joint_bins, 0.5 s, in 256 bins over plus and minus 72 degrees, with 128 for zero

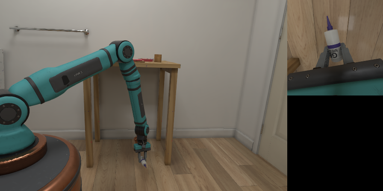R joints 31 63 102 -20 18 -47, 673 -391 129, -9 -7 -99, -59 81 0, 30. Camera -444 -681 869, 94 25 -23, 26 -96 3

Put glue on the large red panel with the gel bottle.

138 110 144 151 127 105 57
